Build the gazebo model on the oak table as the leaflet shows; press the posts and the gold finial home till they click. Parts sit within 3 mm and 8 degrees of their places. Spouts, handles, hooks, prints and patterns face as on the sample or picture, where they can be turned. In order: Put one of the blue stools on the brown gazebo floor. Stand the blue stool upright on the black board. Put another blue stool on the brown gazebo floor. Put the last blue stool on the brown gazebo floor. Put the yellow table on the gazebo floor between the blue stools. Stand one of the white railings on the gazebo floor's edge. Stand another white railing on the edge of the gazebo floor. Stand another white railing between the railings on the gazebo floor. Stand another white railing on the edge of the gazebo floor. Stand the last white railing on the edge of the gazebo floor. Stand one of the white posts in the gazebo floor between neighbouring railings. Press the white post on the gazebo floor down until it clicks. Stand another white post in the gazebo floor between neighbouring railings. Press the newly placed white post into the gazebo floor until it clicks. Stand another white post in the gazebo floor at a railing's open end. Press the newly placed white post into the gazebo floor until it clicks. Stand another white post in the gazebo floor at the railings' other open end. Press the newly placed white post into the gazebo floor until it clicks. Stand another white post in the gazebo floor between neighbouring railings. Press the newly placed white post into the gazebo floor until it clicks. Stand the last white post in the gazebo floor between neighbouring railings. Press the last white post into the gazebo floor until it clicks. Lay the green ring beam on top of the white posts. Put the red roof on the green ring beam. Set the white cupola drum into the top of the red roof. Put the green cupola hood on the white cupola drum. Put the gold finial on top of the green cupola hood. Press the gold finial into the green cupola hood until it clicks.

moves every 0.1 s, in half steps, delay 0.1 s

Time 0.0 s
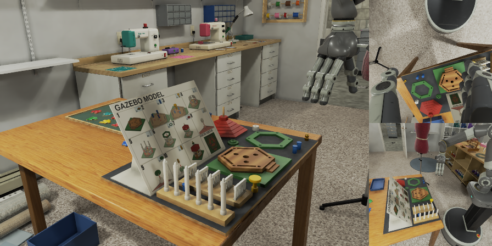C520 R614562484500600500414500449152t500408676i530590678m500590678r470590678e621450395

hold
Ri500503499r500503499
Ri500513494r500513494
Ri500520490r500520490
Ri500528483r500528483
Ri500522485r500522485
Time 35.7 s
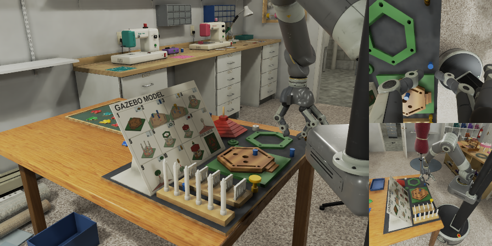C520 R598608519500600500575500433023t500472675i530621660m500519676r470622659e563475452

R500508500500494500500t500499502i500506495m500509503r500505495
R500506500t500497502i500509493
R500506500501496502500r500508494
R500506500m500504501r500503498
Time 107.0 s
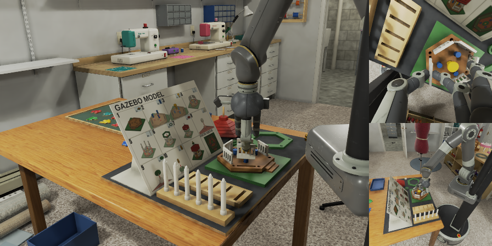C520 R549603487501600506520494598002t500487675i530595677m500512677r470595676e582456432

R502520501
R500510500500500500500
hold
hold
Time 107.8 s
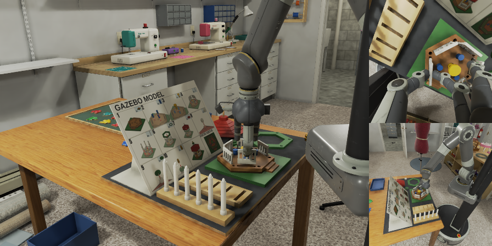C520 R550608488500600506515494599002t500487675i530595677m500512677r470595676e579458436

R500518500
R500516500
R500508500
hold
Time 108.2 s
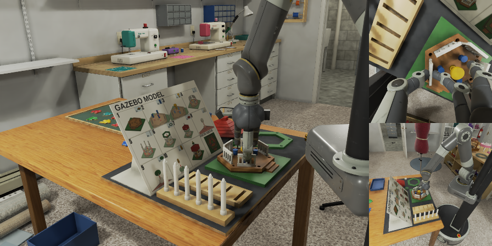C520 R550612488500600506516494599002t500487675i530595677m500512677r470595676e577460438

hold
R500500500t500503499m500494498
Rt500501500m500499500
Rt500498500m500501500
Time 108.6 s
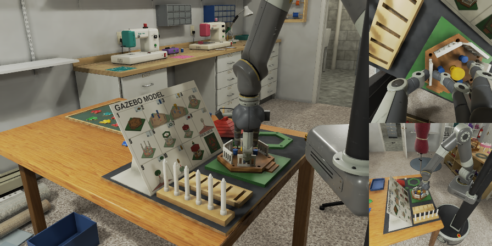C520 R549613488500600506516494599003t500487675i530595677m500513678r470595676e576460438

Rt500497500m500503500
Rt500496500m500503500
hold
Rt500497500i500511494r500511494
Ri500517491m500501500r500517491
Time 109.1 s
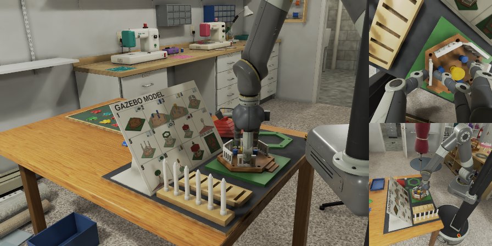C520 R549613488500600506516494599010t500483676i530595676m500516678r470595676e576460438

R500494500t500498500i500517490r500517490
R500482500i500514490m500501500r500515490
R499466496t500494500m500506500r500513490
R493454490i500508494e521480465
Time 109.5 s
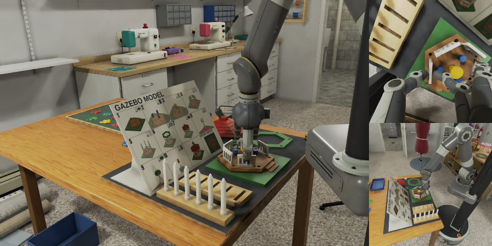C520 R549610488500600506516494599013t500481676i530612667m500517678r470615664e578459437

R478456475r500507495
R458466454498500501500i500507494r500504497
R443474437496500499500i500505496
R437476428i500505496
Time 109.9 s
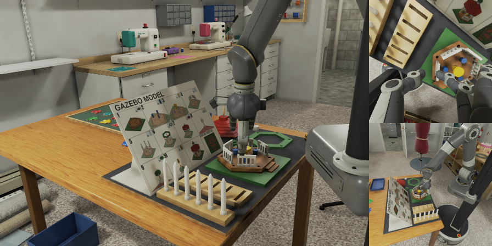C520 R543601480499600505516495599024t500476676i530618663m500522678r470624657e582455429

R434476425
R433474423496498501500i500505496
R433474423
R434474425496500499500
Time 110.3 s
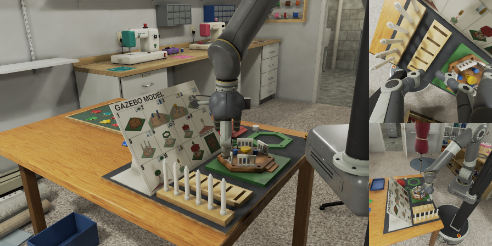C520 R528595463500600503515497599024t500475676i530624658m500523678r470624657e582454421

R434474425
R434474427496498501500i500502498
R443480435
R457492450
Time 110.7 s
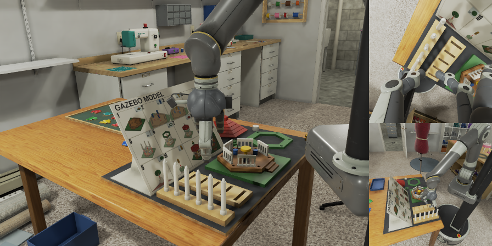C520 R513590447500600501515499599024t500475676i530623659m500523678r470624657e580454416

R472506468498500501500i500503497
R487516485
R497518497
hold
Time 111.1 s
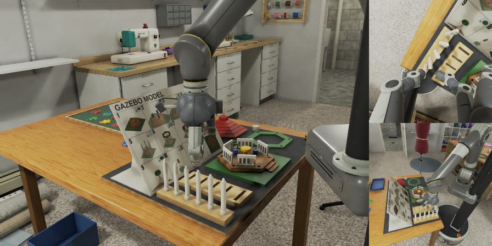C520 R508591440500600501515499599024t500475676i530622659m500523678r470624657e576456413

hold
hold
R500508500
R500518500
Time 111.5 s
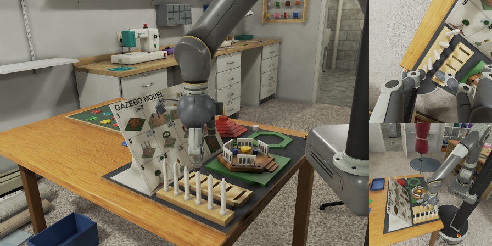C520 R508592440500600500514500599024t500475676i530622659m500523678r470624657e576456414

R500526500
R500530500
R500530500e478512496
R500528500
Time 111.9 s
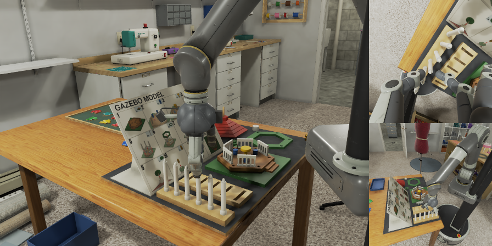C520 R508598440500600500514500599024t500475676i530622659m500523678r470624657e572458414

R499524498
R501518502
R501508502
R502502499
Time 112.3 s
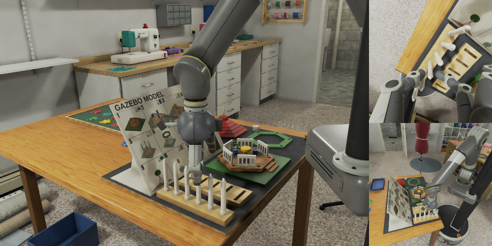C520 R508603441500600500515500599024t500475676i530622659m500523678r470624657e568460414

hold
Rt500504500i500502498m500496500
Rt500505500m500495500
Rm500495500
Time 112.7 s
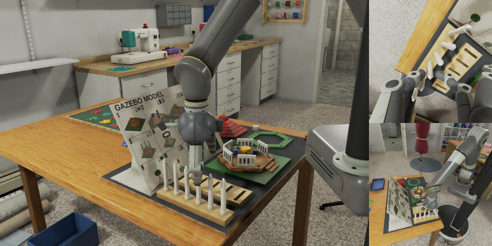C520 R508603440500600500514500599021t500477676i530622660m500521678r470624657e568460414

Rt500505500i500503497m500495500
Rt500505500m500495500
Rt500505500m500495500
Rt500501500m500499500
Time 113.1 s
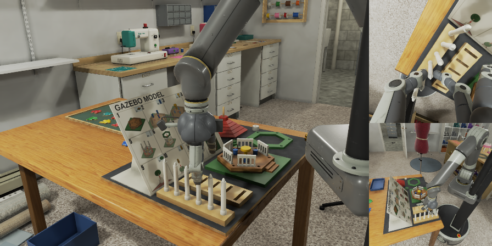C520 R508603440500600500514500599010t500482676i530621660m500516679r470624657e568460414

Rt500502499i500503497m500494498r500498501
Rt500505497i500499501m500490495r500493506
Rt500507497i500495504m500487495r500493506
Ri500493506m500489495r500492506
Rt500508497i500492506m500489495r500492506
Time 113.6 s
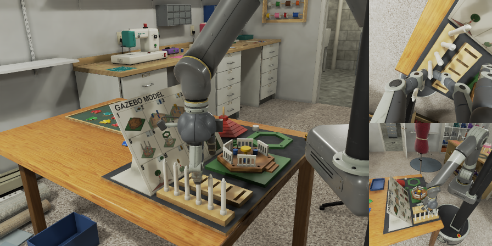C520 R508603440500600500514500599008t500483675i530619662m500514678r470619661e568460414

Ri500493505m500489496r500492506
Rr500492505
Ri500499501r500492505
R500498500r500492505
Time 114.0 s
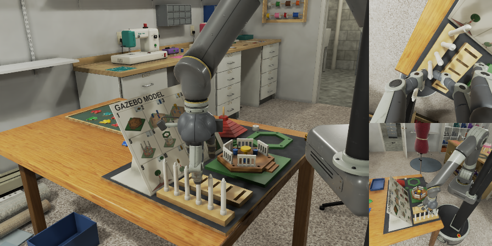C520 R508603440500600500514500599008t500483675i530607671m500514678r470610668e568460414

R500486500i500501499r500492505
R501474502r500492504
R511468516
R524466535i500497502
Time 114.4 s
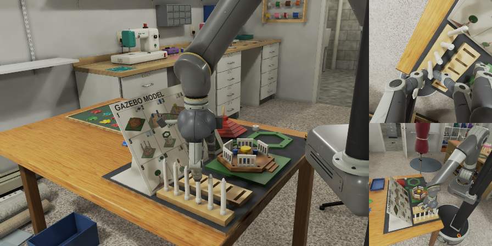C520 R508600441500600500514500599008t500483675i530607671m500514678r470600674e570459414

R537470560i500496502r500497501
R551476577
R557480586
R558480588502500499500i500496502m500488495
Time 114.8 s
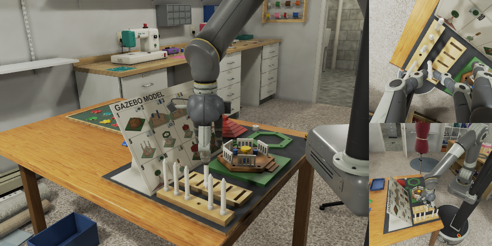C520 R516594453500600500514500599008t500483675i530603673m500514678r470595676e578455418

R558478590
R558478588i500496502
R556480588
R553482585501500498500i500497501
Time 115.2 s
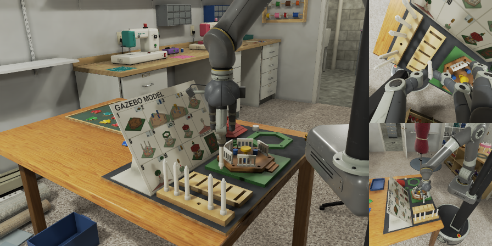C520 R527590470499600501514499599008t500483675i530600674m500514678r470595676e584453424

R544488569
R533498551i500497501
R518512528
R507520510
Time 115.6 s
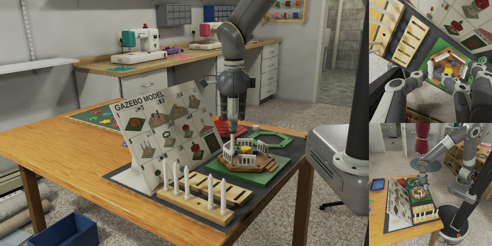C520 R538587488500600501514499599008t500483675i530597676m500514678r470595676e586453429

R502514501
R500504500
hold
R500500500
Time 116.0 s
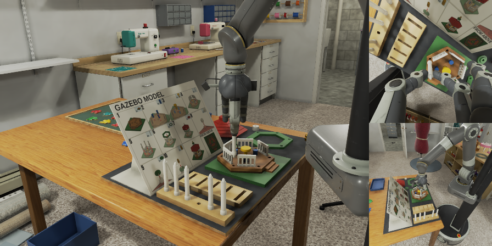C520 R539589489500600501514499599008t500483675i530596676m500514678r470595676e584454430

R500502500
R502510499502500499500
R502520499e485506498
R499528498502500501500
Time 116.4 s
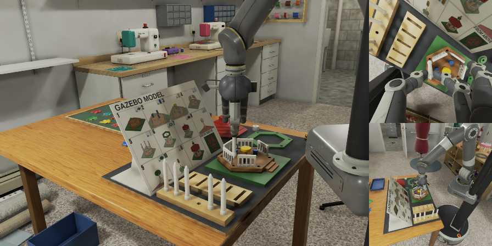C520 R540591489501600502514498599008t500483675i530596676m500514678r470595676e584455430

R500532500
R500528500
R500520500502500499500
R500514500
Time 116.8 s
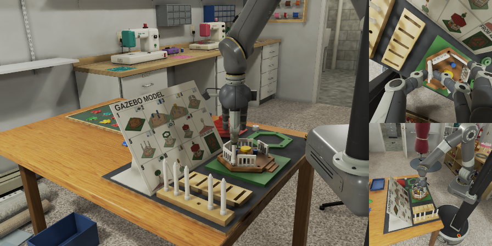C520 R539598489500600503514497599008t500483675i530596676m500514678r470595676e580457432

R502512499
R502508499
hold
R500500500
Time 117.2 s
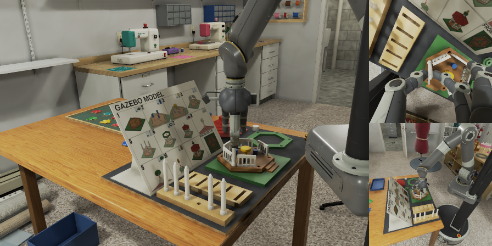C520 R540600489500600504514496599008t500483675i530596676m500514678r470595676e578458432

hold
Rt500505498i500499500m500491496
Rt500502499m500497499
Rt500499500i500501500m500501500
Rt500498500i500501500m500502500
Rt500497500m500503500
Rt500496500m500504500
Rt500488500i500514492m500512500r500514493
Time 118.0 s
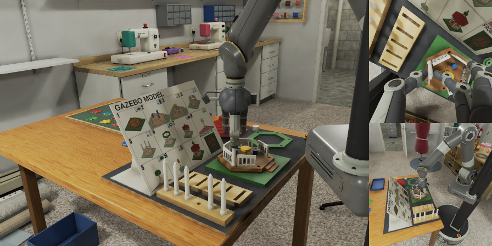C520 R539600489500600504514496599013t500481675i530596676m500517678r470595676e578458432

Rt500488500i500517491m500512500r500520489
Rt500490500i500516490r500522486
Ri500516489r500515489
Ri500512490m500502500r500511492
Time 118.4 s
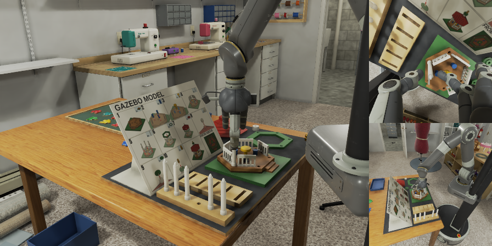C520 R539600489500600504514496599033t500471676i530610669m500527678r470610668e578458432

Ri500509493r500507495
R500498500498500501500i500504496
R500488500494500502500r500501499
R501478502490500501500i500504496
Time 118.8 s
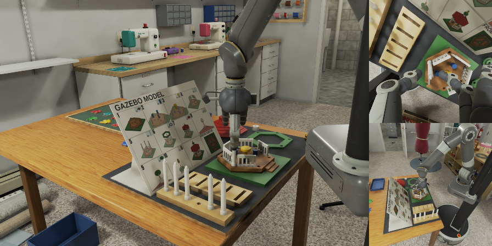C520 R539600489500600503514497599039t500468676i530621660m500530678r470624657e578458432

R501464504484500502500i500505496r500502498
R500454508478500504500i500503497
R504468524480500503500i500503497r500504496
R507490540484500502500i500501499
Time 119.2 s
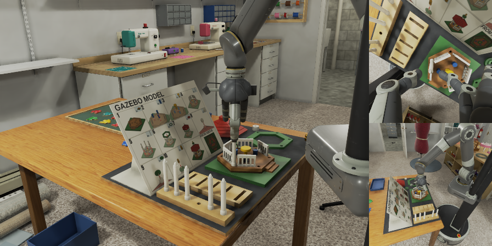C520 R539594490499600494514506599040t500468676i530623658m500530678r470622660e582457435

R505504540488500501500
R503508532494500500500
R502514516r500504496
R501522504
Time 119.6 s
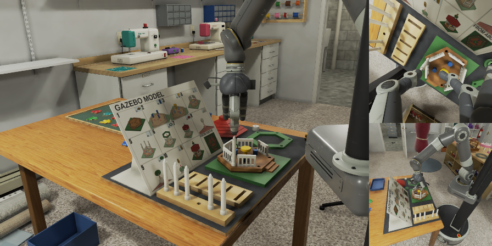C520 R541592498498599483514517598040t500467676i530625657m500530678r470622659e579460443

R500528500r500503497
R500528500
R502536499500500500500
R502544499t500499502
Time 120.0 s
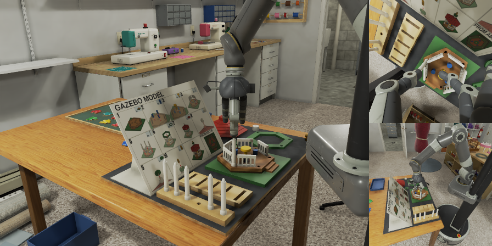C520 R540595498497598482514518597039t500468674i530625657m500530678r470621660e578462445

R502542499
Rt500500504
R501540498t500500504r500503497
hold
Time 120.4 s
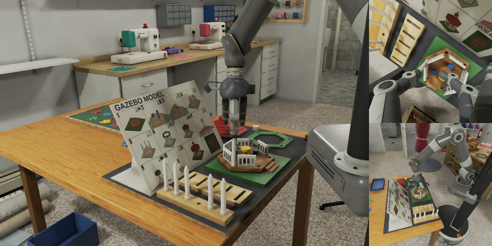C520 R540595499496598479514521597040t500467673i530625657m500530678r470621660e577463447

Rt500500505
R501530498r500503497
R501516496t500501505
R501494496
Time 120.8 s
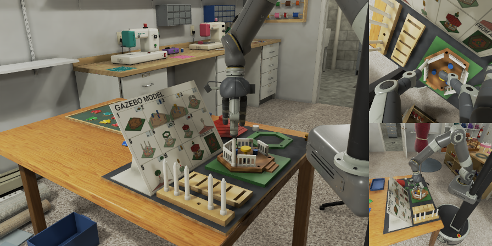C520 R540595499496598479514522597040t500467675i530625657m500530678r470620661e578463448

R498472492t500505501m500495500r500505495
R486468479510500497500t500508499
R474472466t500507498m500495500
R458486447508500498500t500506498m500498500
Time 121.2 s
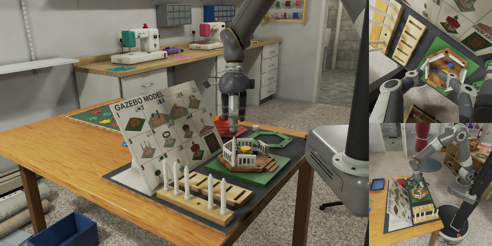C520 R539590497497598482514518597033t500471678i530625657m500527678r470619662e580460442

R448496431508500498500t500502499m500497500r500503497
R441498423508500500500t500501499m500497500e491490453
R439498421508500500500r500506495
R439500421508500500500
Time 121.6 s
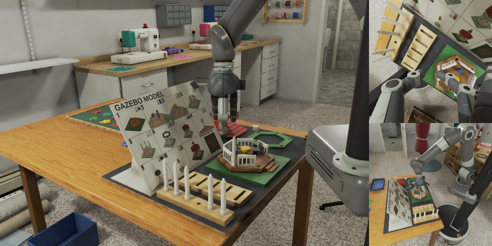C520 R528588483498599488514512598025t500475676i530625657m500524678r470618663e579457433

R441500421506500498500r500508493
R441498421506500498500r500503497
R439498422506500500500
R441500423508500500500
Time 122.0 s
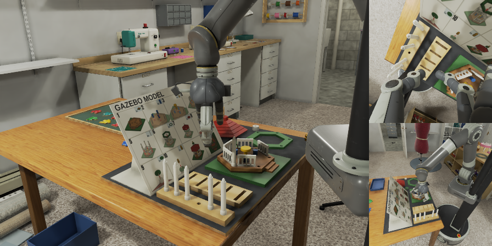C520 R515588465499600494515506599024t500475676i530625657m500523678r470625657e577456424

R444500426508500500500
R452506441
R467512457502500499500
R483520478
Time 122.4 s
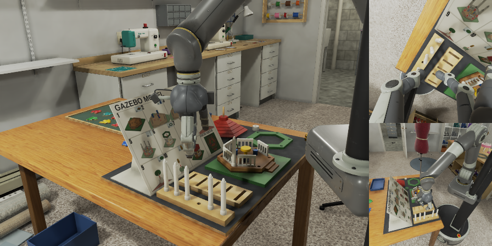C520 R503588449500600499515501599024t500475676i530625657m500522678r470625657e573458417

R493522491
R500514500
hold
hold
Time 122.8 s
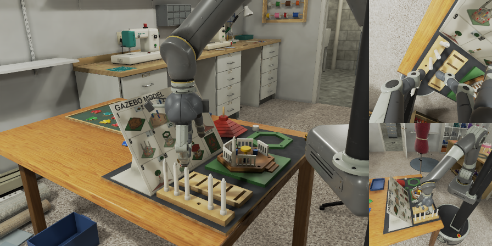C520 R500592446500600500515500599024t500475676i530625657m500522678r470625657e569460416

hold
R500510500
R500518500
R500526500
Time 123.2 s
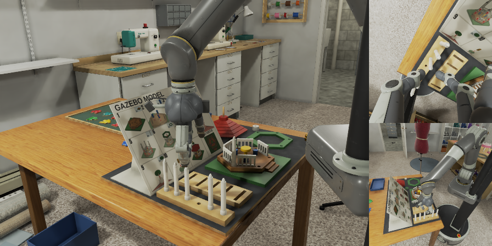C520 R500592447500600500515500599024t500475676i530625657m500522678r470625657e569460416

R501530502
R501530502
R498528501
R499524498
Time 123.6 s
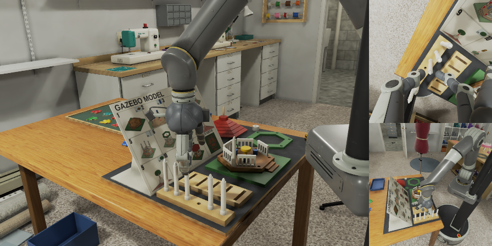C520 R500599447500600499515500599024t500475676i530625657m500522678r470625657e565462417

R500518500
R502508499
R502502499
R500500500
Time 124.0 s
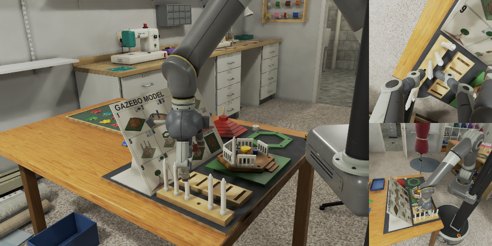C520 R500603447500600499515500599024t500475676i530625657m500522678r470625657e563464418

Rt500504500m500496500
Rt500505500m500495500
Rt500505500m500495500
Rt500505500m500495500
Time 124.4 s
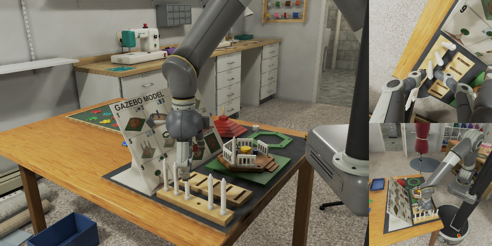C520 R500603447500600500515500599017t500479676i530625657m500519678r470625657e563464418

Rt500505500m500495500
Rt500505500m500495500
Rt500501500m500498499
Rt500503498i500497503m500493497r500497502
Rt500506497i500493506m500489495r500493506
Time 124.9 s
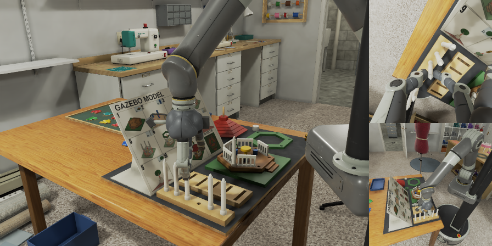C520 R500603447500600500515500599010t500482676i530625657m500516679r470625657e563464418

Rt500507497i500493506m500488495r500493506
Rt500507497i500492506r500492506
Ri500492506r500492506
Ri500492506r500492506
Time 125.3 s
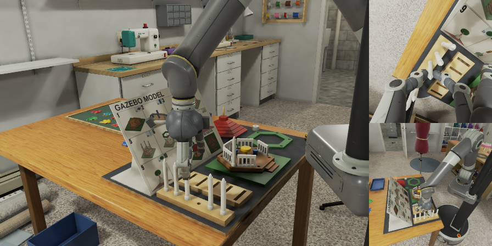C520 R500603447500600500515500599008t500483675i530618663m500515678r470617663e563464418

Ri500492505r500492505
Ri500492505r500492505
R500498500i500492505r500492505
R500486500i500492505r500492505
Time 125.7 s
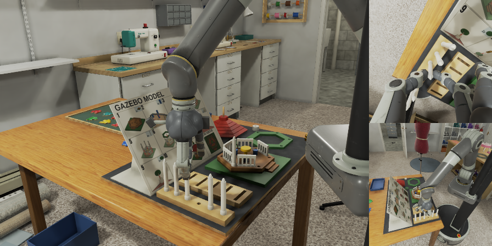C520 R500603447500600500515500599008t500483675i530607670m500515678r470607670e563464418

R503472503r500492504e516490489
R511466518
R521464538502500499500
R533468566r500497501
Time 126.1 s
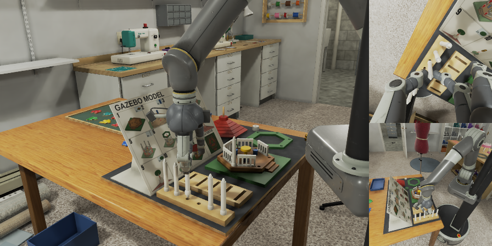C520 R501598448500600500515500599008t500483675i530600675m500515678r470598675e566462417

R542472586
R548476592500500500500
R549476594
R549474594502500499500
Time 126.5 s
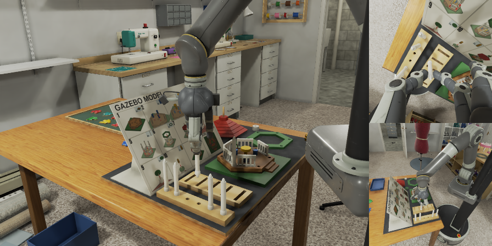C520 R510592466500600500515500599008t500483675i530600675m500515678r470595676e572459423

R549474594
R549474594
R547474595
R547476593502500499500
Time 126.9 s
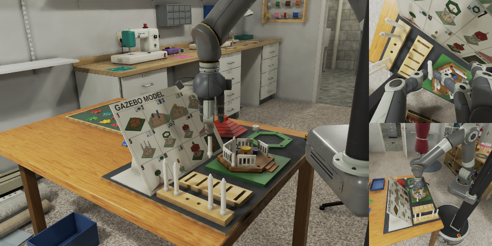C520 R521586487500600501515499599008t500483675i530600675m500515678r470595676e577458430

R545482587
R536504569
R525528547502500499500
R513536523
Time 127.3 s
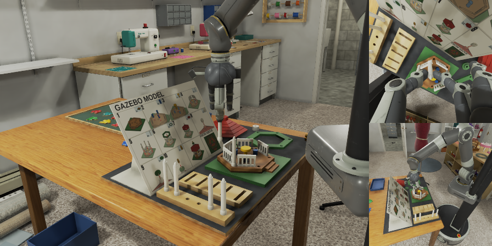C520 R530583505500600501515499599008t500483675i530600675m500515678r470595676e578459437

R504530507
R500518500
hold
hold
